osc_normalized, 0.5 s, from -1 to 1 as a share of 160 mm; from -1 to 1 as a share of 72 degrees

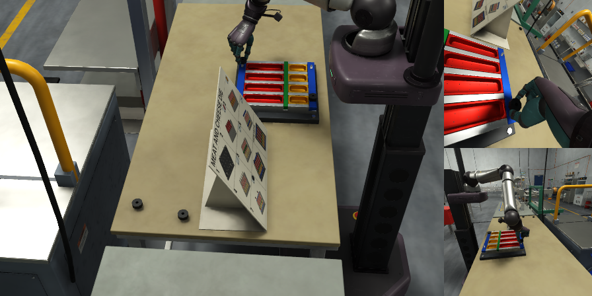R 428 -354 934, 3 1 -100, 59 81 2, 12, tips 17 29 124, 16 67 125, 6 45 63, -10 43 56, -22 42 51. Base. Camera 324 1269 2058, 9 -71 -70, -100 -9 -3

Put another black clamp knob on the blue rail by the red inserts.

[0.003, 0.001, -0.058, 0.000, 0.000, 0.000, 1.00, -0.006, 0.001, 0.000, 0.000, 0.000, 0.000, 0.000, 0.000, 0.000, 0.000, 0.000, 0.000, 0.000, 0.000, 0.000, 0.000, 0.000, 0.000]
